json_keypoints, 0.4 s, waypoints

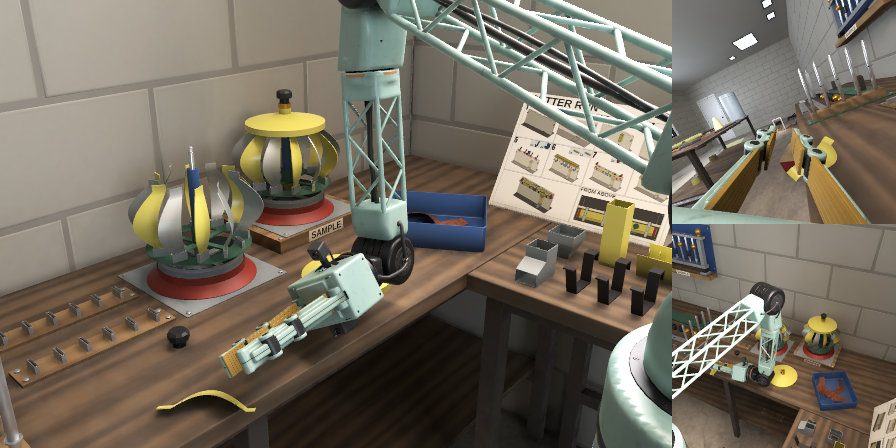R 570 161 864, -11 99 -6, 86 6 -51, 30. Base. Camera -42 624 1371, 64 -67 -38, -73 -69 -1
{"arm": {"points": [582.4, 41.5, 870.9, 548.3, 159.0, 876.9, 591.0, 162.1, 851.3]}, "base": [0.0, 0.0, 0.000]}

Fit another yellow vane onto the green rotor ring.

{"arm": {"points": [543.5, 36.2, 859.5, 544.5, 156.7, 879.9, 572.4, 153.9, 843.6]}}
